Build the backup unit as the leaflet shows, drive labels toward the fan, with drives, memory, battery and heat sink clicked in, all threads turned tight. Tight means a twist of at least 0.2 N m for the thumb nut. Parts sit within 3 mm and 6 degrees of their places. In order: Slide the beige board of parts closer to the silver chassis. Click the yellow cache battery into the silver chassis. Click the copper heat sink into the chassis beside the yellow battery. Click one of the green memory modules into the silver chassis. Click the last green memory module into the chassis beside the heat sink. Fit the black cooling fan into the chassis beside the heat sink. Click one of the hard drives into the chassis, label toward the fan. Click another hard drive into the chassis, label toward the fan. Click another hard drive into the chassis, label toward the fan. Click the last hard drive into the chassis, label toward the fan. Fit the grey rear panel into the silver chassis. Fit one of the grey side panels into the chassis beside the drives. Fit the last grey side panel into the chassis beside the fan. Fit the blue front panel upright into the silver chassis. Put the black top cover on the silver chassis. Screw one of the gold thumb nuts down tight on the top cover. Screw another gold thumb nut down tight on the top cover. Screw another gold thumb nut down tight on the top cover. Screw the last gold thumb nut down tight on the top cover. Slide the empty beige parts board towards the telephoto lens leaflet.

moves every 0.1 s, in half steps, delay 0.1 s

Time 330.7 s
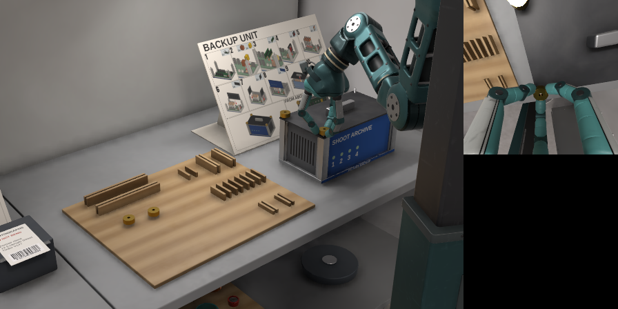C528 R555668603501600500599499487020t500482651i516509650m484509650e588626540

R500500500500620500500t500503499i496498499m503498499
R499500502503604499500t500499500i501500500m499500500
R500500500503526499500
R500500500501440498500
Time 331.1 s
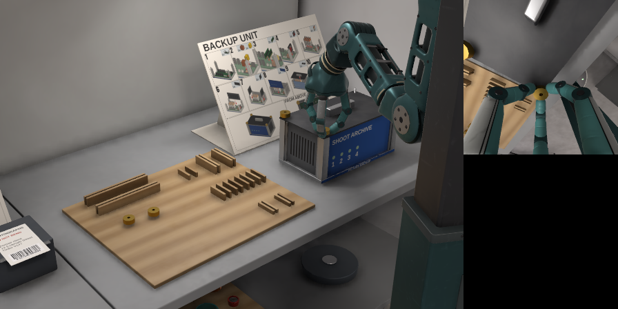C528 R555668603500600499567499426023t500480651i518510651m483510651e589628531

R500500500500392500500
R499500502500382500500t500500501m499500501
R501500503499382502500t500506498i491495496m507496497
R499500502499396502500t500512495i483490492m515491493
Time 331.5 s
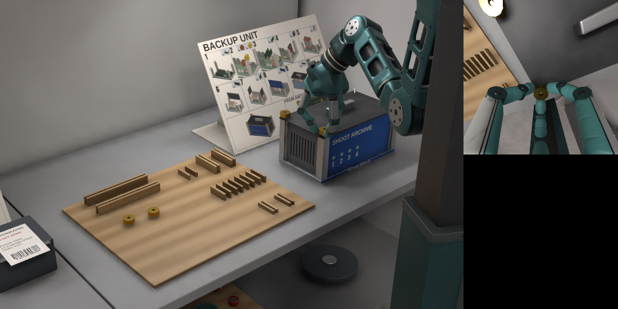C528 R555668603501600500599499485024t500480652i518510651m483510651e588627537

R499500502499472502500t500514493i481489490m519489490
R500500500500558500500m518490490
R500498500500610500500
R498498499500620500500t500509495i487493493m514492492
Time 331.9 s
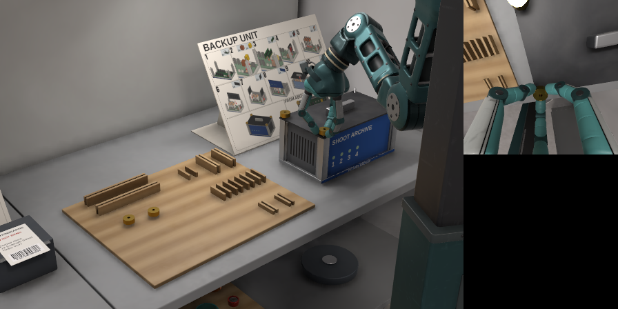C528 R555668603501600500599499488020t500482651i515509651m484509651e588626540

R498500499500620500500t500503499i495497498m505497498
R500498500502604501500t500499500i500500499m499500500
R500498500503526499500t500499500i501500500m498501500
R498500499501442498500
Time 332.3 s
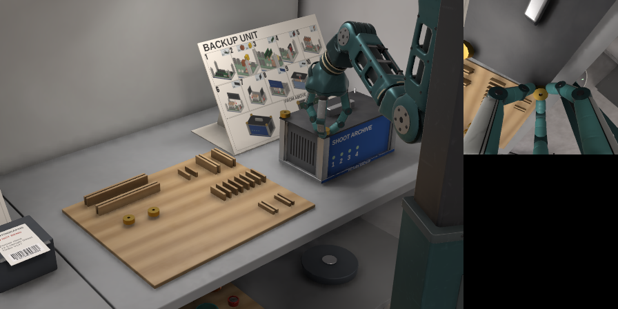C528 R555668603500600499565500424023t500480651i517510651m483510651e589628531

R500500500500394500500
R499500502500382500500t500497501i502501501m500500501
R501500503500380500500t500501500i497498499m502499500
R499500502499396502500t500508497i489494495m510494496
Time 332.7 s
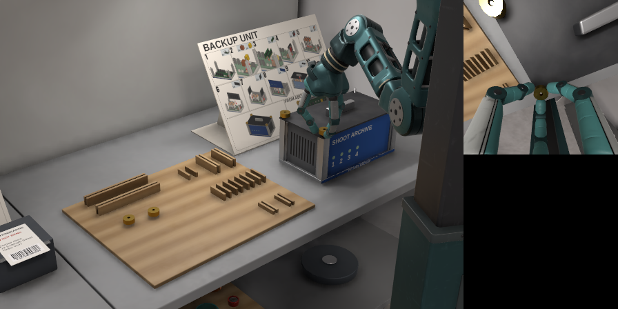C528 R555668603501600500599499485026t500478652i519511652m482510651e588627537

R499500502499474502500t500515494i481489490m517490490
R500500500500560500500t500514494i481489489m518489489
R500500500500610500500t500512494
R500498500500620500500t500509496i487492493m514492493
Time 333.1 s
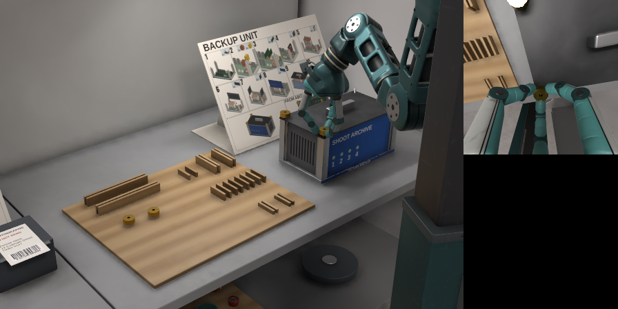C528 R555668603500600500597499477020t500482651i516509651m484509651e588627537

R500498500500620500500t500503499i495497498m505497498
R500500500503604499500t500499500i501500500m499500500
R500500500503526499500t500499500m499501500
R500500500501442498500
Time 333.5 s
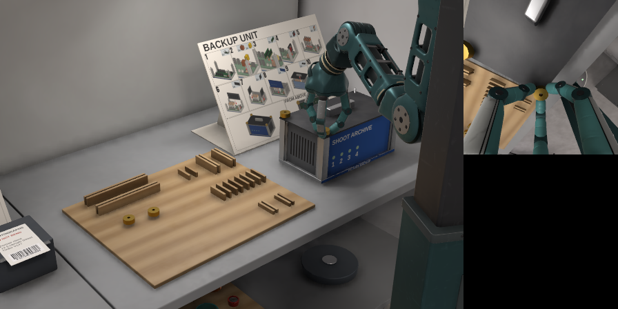C528 R555668603500600499564500423023t500481651i517510651m483510651e589628531

R500500500500392500500
R499500502500382500500t500497501i502501501m500500501
R499500502499380502500t500501500i497498499m503498499
R499500502499396502500t500508497i489493495m511494495
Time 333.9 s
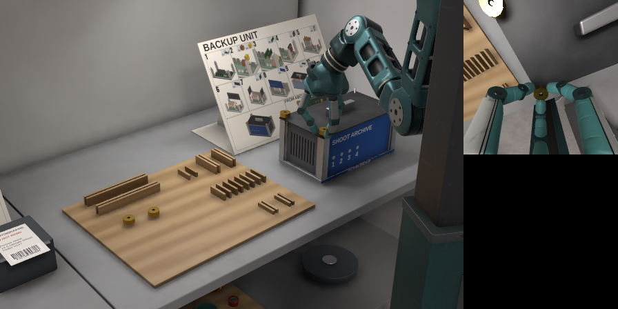C528 R555668603501600500599499485025t500479652i518511652m482510652e588627537

R500498500499474502500t500515493i481489489m518489489
R500500500500560500500t500514494i481489489m519489489
R500498500501608498500t500510495i485491491m516491491
R500498500501620498500t500505498i491495496m509495496
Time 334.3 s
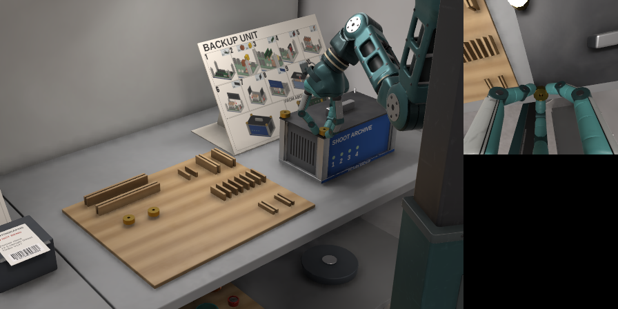C528 R555669603500600500599500487020t500482651i516509651m484509651e588626540

R500498500500620500500t500502499i497498499m503498499
R500498500502604501500t500499500i501500500m499500500
R500500500502526501500m499501500
R500500500501442498500
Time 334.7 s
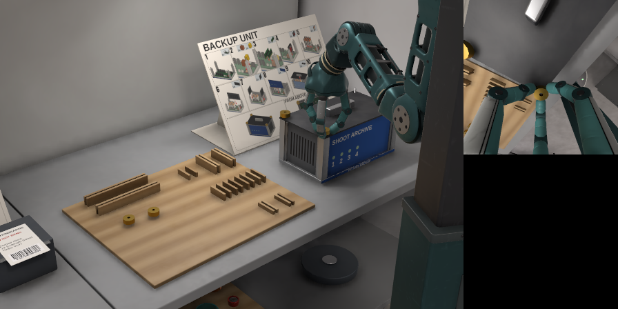C528 R554668603500600499564499424023t500481651i518510652m483510652e589628531

R502500501501392498500
R500500500500382500500t500497501i502501501m500500501
R500500500499380502500t500501500i497498499m503498499
R499498502499396502500t500508497i489493495m511493495
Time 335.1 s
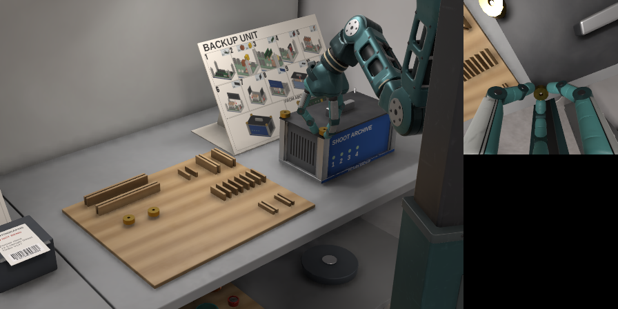C528 R555668603501600500599499485025t500479651i519511652m482510652e588627537

R501498503499474502500t500515493i481489489m518489489
R501500503500560500500t500514493i480489488m519489488
R500500500501610498500t500513494i482490489
R500498500501620498500t500508497i489494495m512493494
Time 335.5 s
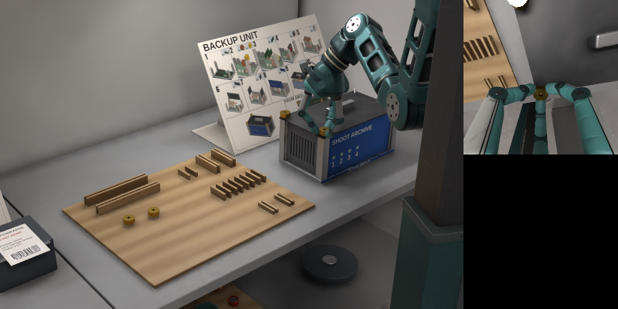C528 R555669603501600499599499487020t500482650i516509651m484509651e588626540

R500498500500618500500t500502499i496498498m504498498
R500498500502610501500t500499500i501500500m499500500
R500498500503572499500t500499500m499501500
R500500500503530499500
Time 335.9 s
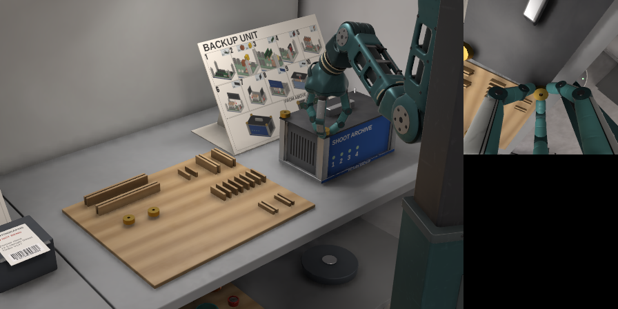C528 R555668603500600499561499421024t500480651i518510651m482510651e589628531

hold
R500500500
R500500500500492500500
R500500500500454500500t500500499
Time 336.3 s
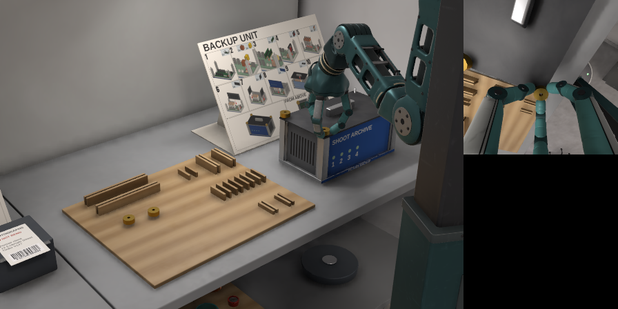C528 R555668603500600500556500417025t500480651i518510651m482510651e589628530

R501500498498412499500
R500500500500386500500
R499500502499382502500t500496502i500500501m500500501
R499500502499382502500t500500501i498499500m502499500
